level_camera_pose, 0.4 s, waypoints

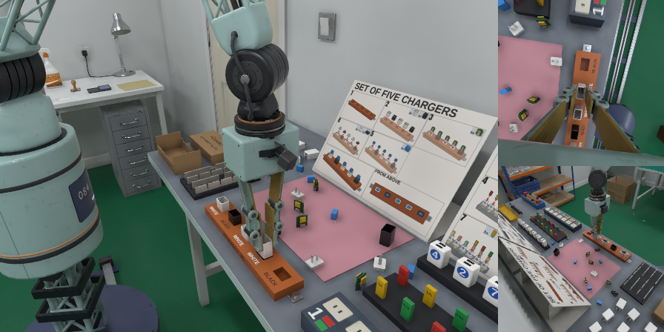R 7 470 602, 0 100 0, -88 0 -48, 21. Base. Camera 536, -2 45 89, 100 5 0
R502618401500600500412500452021 B500500500

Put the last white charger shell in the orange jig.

R502619401500600500412500452000
